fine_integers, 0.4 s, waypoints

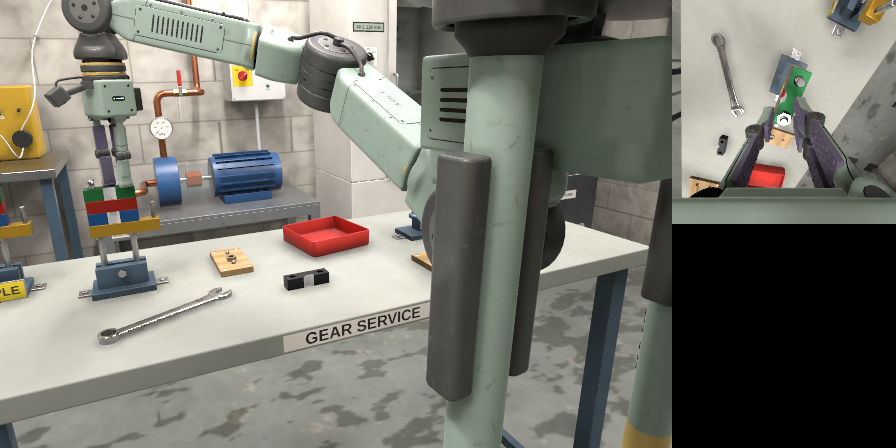R 724 312 198, 0 0 -100, 97 26 0, 25. Base. Camera -121 381 336, 84 -46 -29, -49 -87 -2
72420,31192,19837,-19136,-24908,19,2517,0,0,0

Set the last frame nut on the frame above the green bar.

72470,31140,19846,-19123,-24916,17,3046,1,-7,-4
